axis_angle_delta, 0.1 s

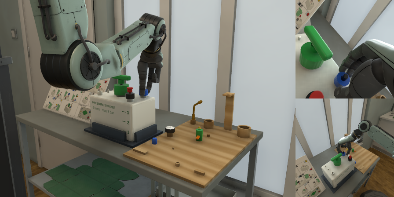R 214 485 181, -13 2 -99, 11 99 0, 35, tips 19 29 149, 31 83 150, 8 84 150, -13 48 80. Base. Camera 301 -458 385, -7 97 -24, 100 7 -1

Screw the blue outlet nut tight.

position: 0.1 0.1 0.0; rotation: 0.00 0.00 1.00 17.0; gripper: 3.5; thumb: 0.0 0.0 0.0; index: 0.0 0.1 0.0; middle: 0.0 0.0 0.0; ring: 0.0 0.1 0.0
base: 0.0 0.0 0.0
